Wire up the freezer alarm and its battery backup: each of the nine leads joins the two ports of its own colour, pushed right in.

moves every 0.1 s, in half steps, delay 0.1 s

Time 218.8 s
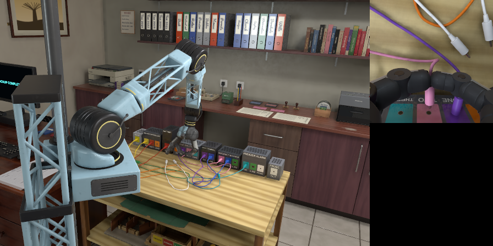C517 R506674659487599496409489540000t500488658i530595676m500508660r470595676e507528576

R505504511
hold
R502500501
hold
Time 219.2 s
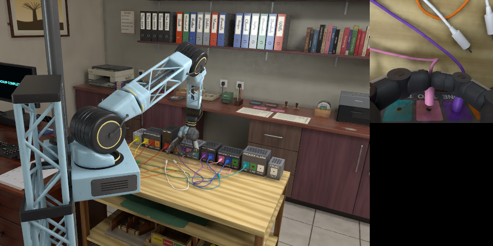C517 R507675660487599496409489540000t500488658i530595676m500508660r470595676e507529577

hold
R500500500501502502500
R502500501
R504502505
R504504507
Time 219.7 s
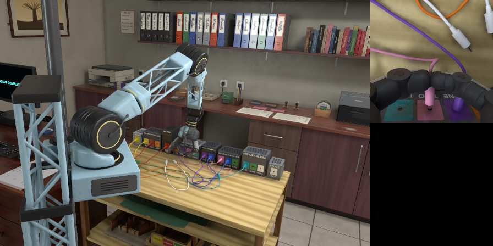C517 R508675661486599497409488541000t500488658i530595676m500508660r470595676e508530577

R503502510504498499500
R505500509507496496500t500503498i500505498m500494497r500505498
R504496507507498496500t500504498i500506497r500507497
Rm500493496r500505497
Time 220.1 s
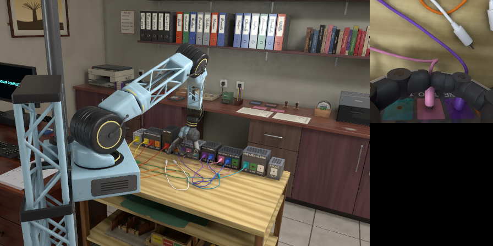C517 R508676662487599499409488539000t500488658i530597675m500508661r470597676e507530576

Rt500505497i500501499m500492495r500501499
Ri500497501m500491495r500497501
R504498505t500506496i500499501m500490494r500499501
R505498509502500499500t500507496i500504498m500489494r500504498
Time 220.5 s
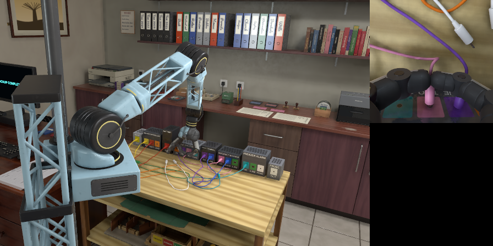C517 R508676662487599500409488539000t500487658i530598674m500508661r470599674e507530576

R504496514504498499500i500508496m500489493r500508496
R504492514506498498500t500508495i500508495m500488492r500508495
R504490515506498498500i500507496m500487492r500506496
R505492517m500486491
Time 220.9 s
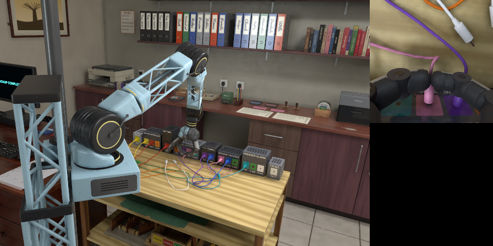C517 R508675663488599502408488538000t500487659i530606670m500509661r470606671e508529576

R505494519t500509494i500502499m500485491
R505496517t500510494m500485490
R507494519i500499501m500484490
R508494523t500511493i500498501m500483489r500499501
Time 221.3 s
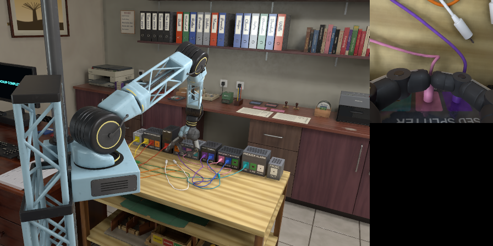C517 R508675664488599502408488538000t500487659i530609669m500508661r470608669e508530576

R511496524
Ri500498501m500482488r500498502
Rt500512492i500498501m500481487r500497502
hold
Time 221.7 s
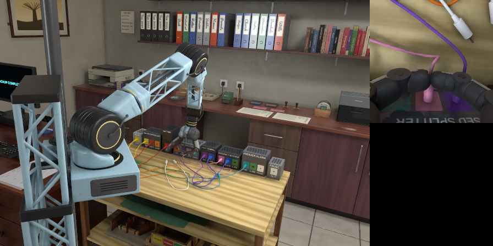C517 R508675664488599502408488538000t500487659i530606670m500509661r470607670e508530576

Rt500513491i500498501m500480486r500497502
Rt500510494m500484490r500498501
R506496515t500503498i500500501m500494497r500499500
R502498508t500499500i500501500m500501500r500501499
R501498504r500502499
R500498500t500499500r500501500
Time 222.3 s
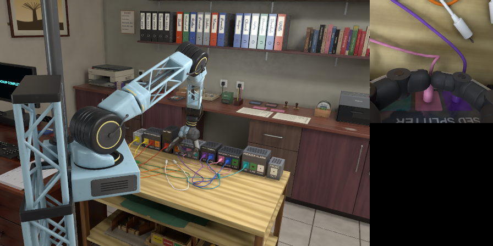C517 R508675664488599503408488538000t500487659i530606671m500509661r470605671e507529576

R498496499t500498500m500502500r500501500
R498496499t500496500m500504500
Rt500492500i500506496m500508500r500506496
R499498498t500494499i500512491r500511492
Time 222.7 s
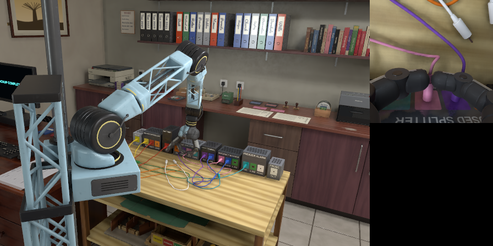C517 R508674664488599503408488537004t500484659i530606671m500512661r470607670e507528576

Rt500497499i500514490m500505499r500513490
Ri500512491r500511491
Rt500501500i500508494m500500499r500508494
R499504498t500501500i500504496r500505496
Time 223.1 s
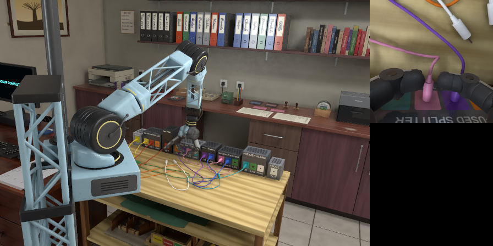C517 R508674663488599503408488537015t500480658i530621660m500518660r470621660e507528575

R497506497t500503500i500502498m500498500
Rt500505500i500501499m500495500
Rt500505500r500502498
Rt500504500m500495500
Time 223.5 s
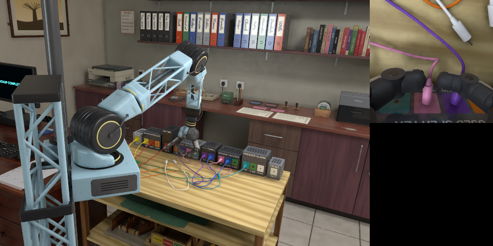C517 R507675663488599503408488537008t500483658i530621660m500515660r470621660e507528576

Rt500504500m500495500
Rt500504500m500495500
Rt500499500m500498500
Rt500501498i500501499m500497497r500502498
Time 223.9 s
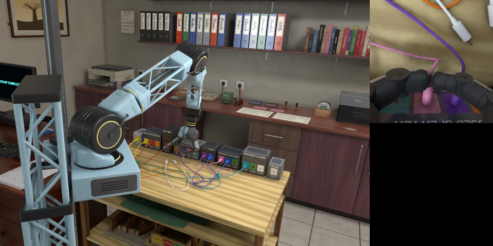C517 R508675663488599503408488537000t500487658i530623659m500509660r470622660e507528576

Ri500499501r500500499
R501498502t500504498i500498502m500495497r500499501
R501494504i500497502r500499501
R502494508i500497503m500494498r500499500
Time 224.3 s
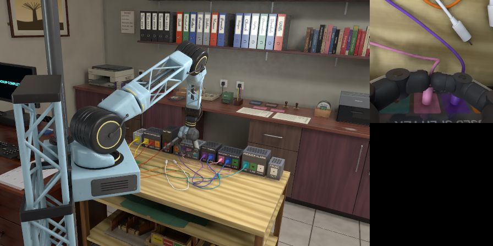C517 R507675663488599503408488537000t500487657i530621660m500509659r470618663e507528576

R505496509t500505498i500497502m500493497r500499501
R505498511t500505497i500495504m500492496r500499501
R506498513t500506496r500496503
R507498517i500496503m500491495r500499501
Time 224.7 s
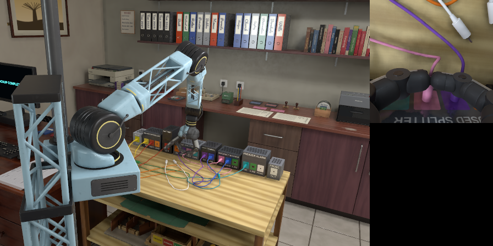C517 R508675664488599503408488537000t500487658i530616664m500509660r470618663e507529576

R510498520t500507496m500490494
R511498524m500489494r500499500
R512498528t500508495i500498501r500499500
Ri500498501m500488493r500499500
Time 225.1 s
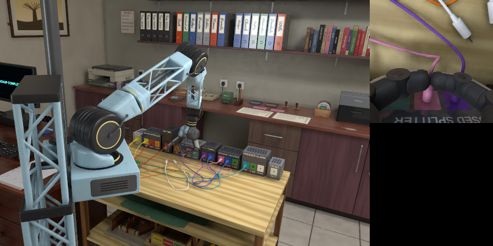C517 R508675664488599502408488538000t500487658i530613666m500509660r470615665e507530577

Ri500497502m500487493r500495503
Rt500509495i500497502m500486492r500494504
Rt500509494i500497502r500494504
R511498526t500507496m500489494r500497502
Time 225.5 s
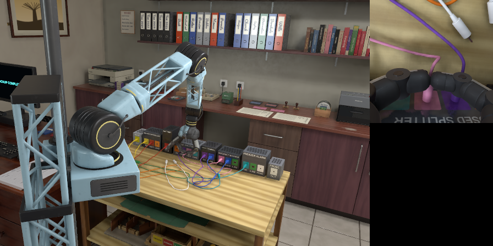C517 R508675664488599502408488538000t500487658i530609669m500509660r470610668e507530577

R507498519t500502499i500501500m500496498r500501499
R503498510t500499500i500502499m500501500r500503498
R501498504
R500498500t500499500m500502500
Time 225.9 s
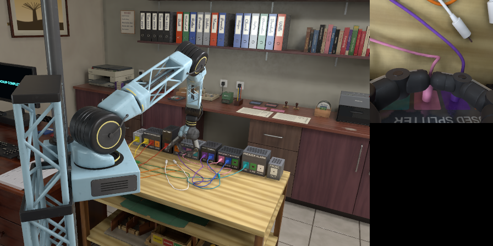C517 R508675664488599503408488538000t500486658i530610668m500509660r470612667e507529576

R499498498t500498500m500502500
R498496499t500496500m500504500
Rt500492500i500505496m500507500r500504497
R499498498t500495499i500509493r500508494
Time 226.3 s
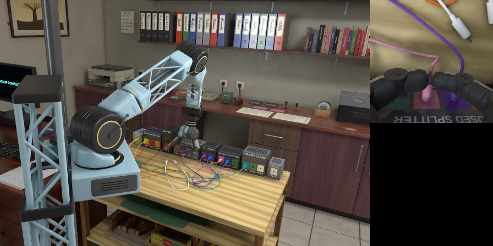C517 R508674664488599503408488537005t500484658i530611668m500512660r470612666e507528576

Rt500498500i500511492r500509493
Ri500509493r500508494
R500498500i500506495r500505496
R499492498
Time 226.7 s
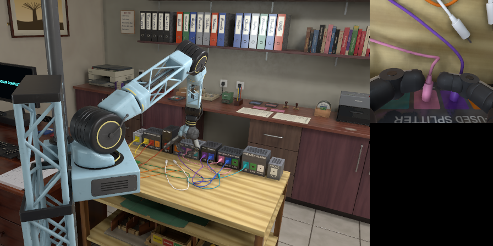C517 R508674664488599503408488537014t500480658i530623659m500517660r470623658e507528576

R499482496t500499500m500502500r500501499
R498468492t500497500i500501499m500504501r500501499
R499460488
R509454473m500502500
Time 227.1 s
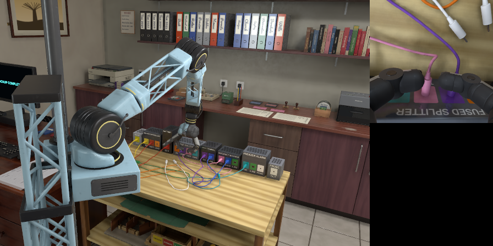C517 R507668662488599503408488537018t500478658i530624657m500520660r470624657e507523573

R521452455499498498500
R540458435499496498500
R551470422
R562486415500496500500
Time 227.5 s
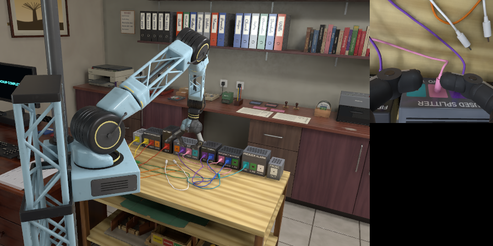C517 R514660650490599503407489536020t500478658i530625657m500520660r470624657e510513563

R564494414500494500500
R566498414
R566500414498496499500
R566500414498496499500
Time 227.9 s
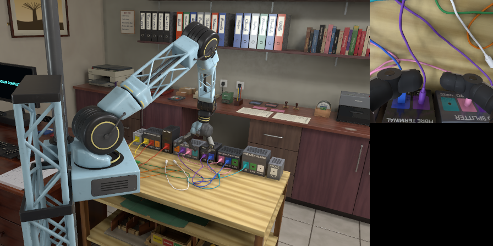C517 R528659632490599503406490532020t500477658i530625657m500520660r470624657e516509550

R564500414499494498500
R564506416
R562512417499496498500
R557520426499496498500
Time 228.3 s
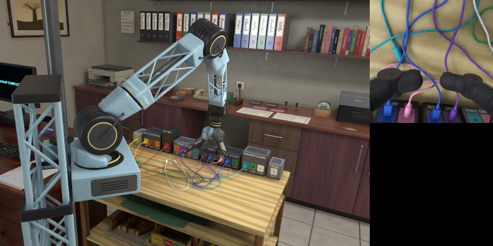C517 R541661615491600503405491529020t500477658i530625657m500520660r470624657e523507538

R549526437500496500500
R538532450498496501500
R527536462
R516534475499498498500
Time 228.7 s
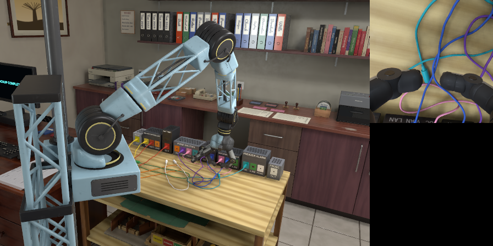C517 R549666605491600502404491526020t500477658i530625657m500520660r470624657e527509532

R512526484
R508514492
hold
hold
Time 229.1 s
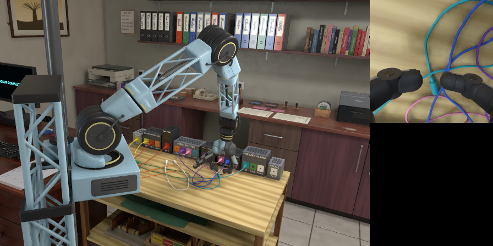C517 R551671602492600502404491526020t500477658i530625657m500520660r470624657e530512532

R498500501
hold
hold
R500514492500494500500t500503500m500497500
R500530484500490500500t500503499i500499501m500497499r500499501
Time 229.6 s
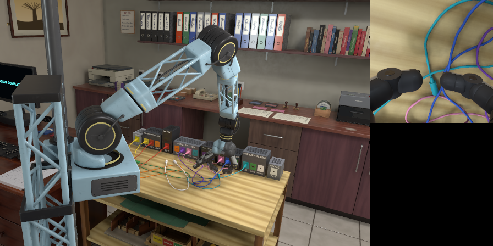C517 R551671601492600502403491524019t500478658i530625657m500520660r470624657e530512532

R500544477500486500500t500502500i500500499m500499500r500501500
R501548479500486500500i500500499m500499500
R500546484500490500500t500502499i500498502m500495498r500497503
R499540490t500501500i500501500m500499500r500499501
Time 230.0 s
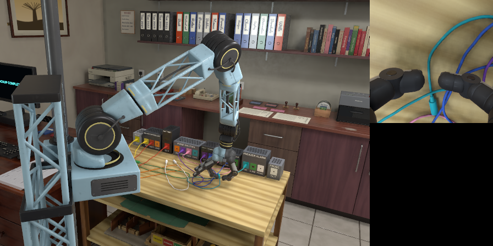C517 R551681597491600501402491516014t500480658i530624657m500517659r470624658e533518532

R499530496t500501499i500500501m500498499
R499520498t500500501i500501499m500501501
R502510499m500501501r500501499
hold
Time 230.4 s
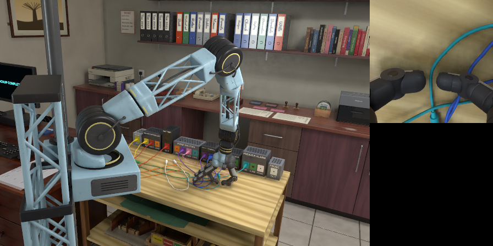C517 R551685597492600501402491516011t500482656i530624657m500516659r470624657e534521534

hold
R498504501
Rt500499502m500499500
Rt500503501m500495500
hold
Rm500495500
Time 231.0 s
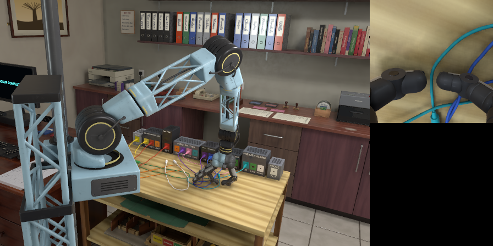C517 R551685597492600501402492516008t500483656i530625657m500514660r470623658e534521534

Rt500503501m500495500
Rm500495500
Rt500502501m500495500
Rt500503501m500495500
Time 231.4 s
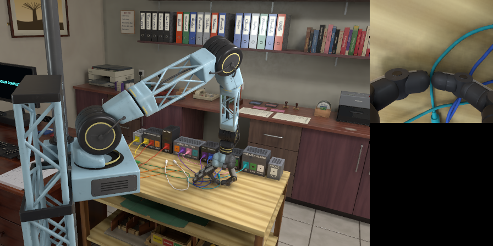C517 R551685597492600501402492516000t500486656i530625657m500509660r470623658e534521534

Rm500495500
Rt500503501m500495500
Rt500501500i500499501m500496498r500501499
Rt500504498i500494505m500492495r500498502
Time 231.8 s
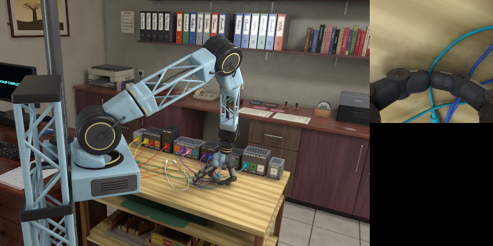C517 R551685597492600501402492516000t500487658i530625657m500507661r470623658e534521534

Rt500506496i500493506m500488492r500494505
Rt500507497i500493506m500487492r500491507
Ri500492506r500491507
Ri500492506r500493505
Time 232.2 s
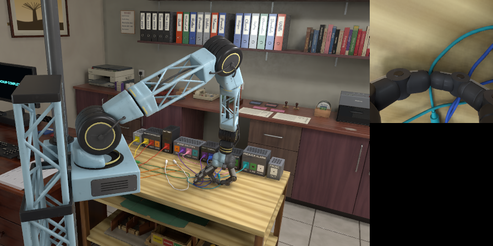C517 R551685597492600501402491516000t500487657i530618663m500507661r470614666e534521533

Ri500492506
R500498500i500492505r500496502
R502492499i500492505
R501482498i500492505
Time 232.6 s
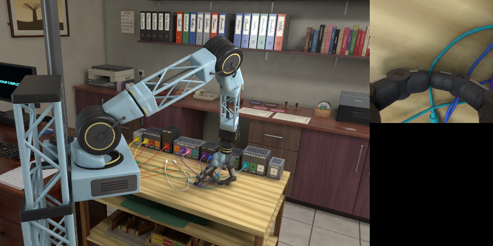C517 R550684597491600502402491515000t500488657i530609669m500507661r470609670e535521533

R501474496499502498500i500492505
R499470490499508498500i500494503r500503498
R497472482500514500500
R495476474500524500500i500498501
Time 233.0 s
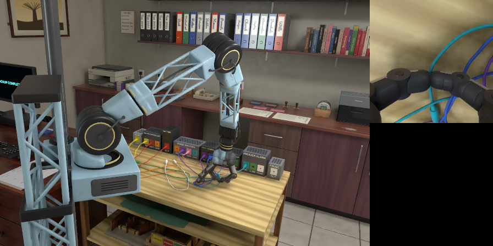C517 R550680596492600502402491519000t500488657i530600674m500507661r470603673e532516530

R495482468500532500500i500497501
R492488463500542500500
R492490457500548500500i500497501
R491494453500552500500i500498501
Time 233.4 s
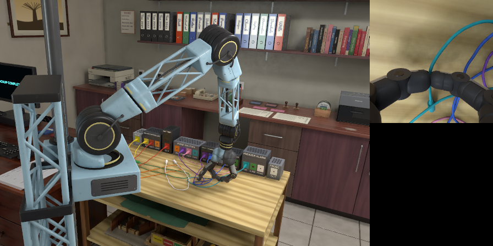C517 R549676589492600504410491543000t500488657i530597676m500507661r470604673e529509528

R491498451501552502500
R493500450501552502500
R495500450498550501500i500499500
R497498457498544501500
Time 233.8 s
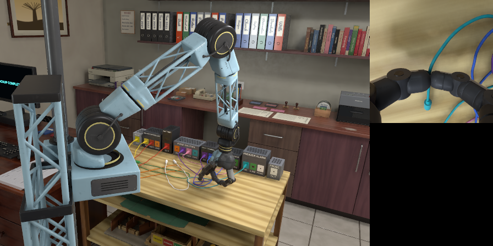C517 R548676580494600507429491570000t500488657i530595676m500507661r470604673e526505527

R500498463500538500500
R507500459500530500500
R512502453500522500500
R527504449
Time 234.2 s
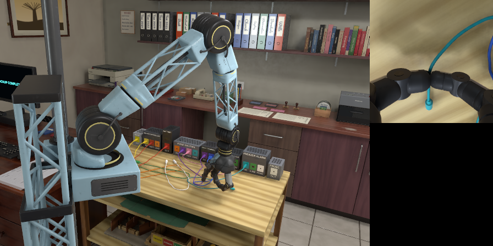C517 R548675570496600508453491588000t500488658i530594676m500507661r470604673e524501524

R539508446
R540522456500500500500
R527536470
R513542488
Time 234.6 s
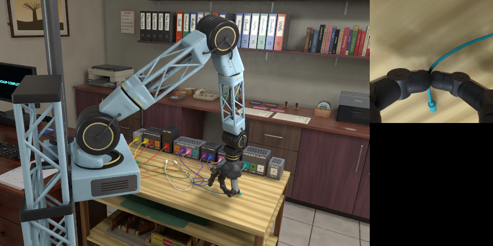C517 R555679560496600508456491589000t500488658i530594676m500507661r470604673e530505518

R507534496r500506496
R499520498t500503498i500508496m500492494r500510493
Rt500498499i500519490m500502497r500517488
Rt500494500i500524485m500509499r500514490
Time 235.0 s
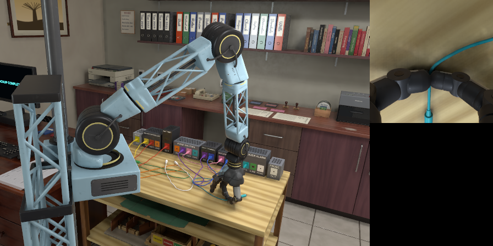C517 R557684559495600509456490589000t500488657i530599674m500507661r470607671e532509518

Rt500493501i500516489m500510500
Ri500513490m500508501r500505496
Rr500506494
Ri500505496
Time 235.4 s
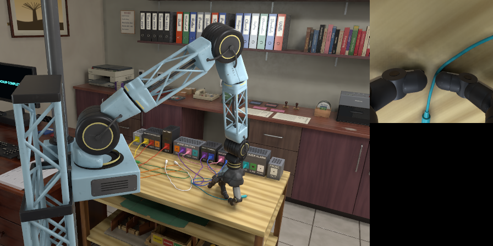C517 R556685559496600508456491589012t500482658i530622659m500516660r470620661e532508519

Rr500504496
Rr500503497
Rr500503497
hold
Rr500503497
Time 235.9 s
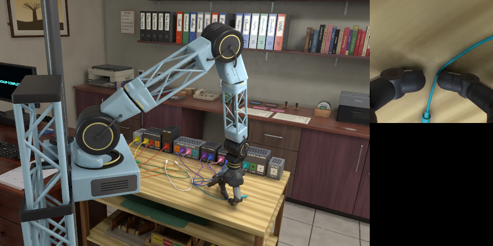C517 R556685559496600508456491589013t500481658i530623658m500517660r470618663e532508519

R500498500t500498500m500501500r500507494
R499492502t500497500m500502500r500507494
R497482505t500498500r500508493
R496468501t500498500m500503500r500503497
R499456496500502500500
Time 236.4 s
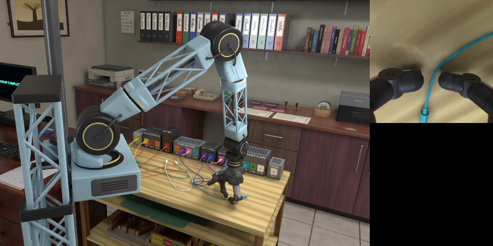C517 R556681560496600508456491589018t500478658i530623658m500519660r470625657e530506518

R512444499
R529440507500504500500e478466479
R548454518500506500500e491486490
R563476526500506500500e508508498
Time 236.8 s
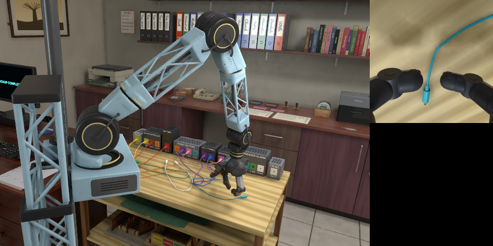C517 R560671560497600508458491590020t500478658i530623658m500521661r470625657e526500515

R564496528501506502500
R555506526501506502500
R543506519500504500500
R531506514499502498500
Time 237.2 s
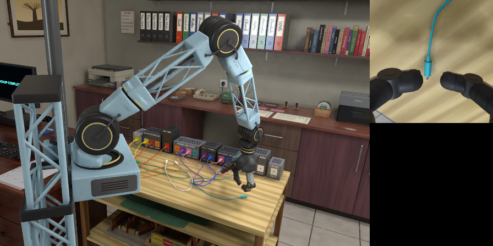C517 R573670566496600508462491592020t500478658i530623658m500521661r470625657e530505515

R517504508
hold
hold
R500500500
R498502501t500503500m500498500
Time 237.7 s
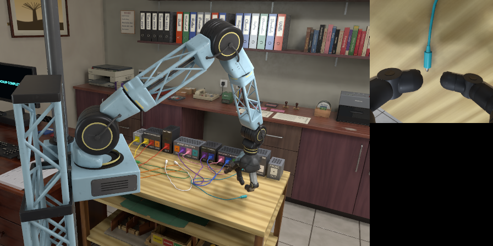C517 R575671567497600508462491592020t500478658i530623658m500521661r470625657e531506516

R491514496t500502500m500498499
R483528492t500504498i500499500m500494497r500497503
R481542491t500502500i500501499m500497500r500500501
R481550491t500501499i500501499m500497499r500498501
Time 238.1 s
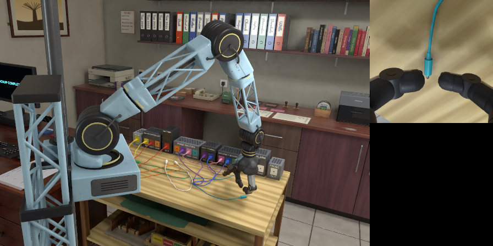C517 R572676566497600508462491592013t500481657i530621661m500517659r470624658e532508517

R483548492t500499501i500504496m500501501r500501499
R488542495t500500501i500505496r500502498
R495530497m500501501r500503497
R498520499r500504496
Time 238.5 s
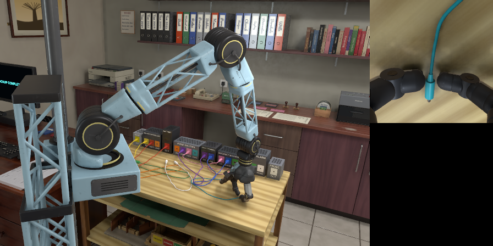C517 R570684565497600508462491592013t500480658i530623659m500517660r470622660e534512519

R500510500i500501499
hold
hold
Rt500499502
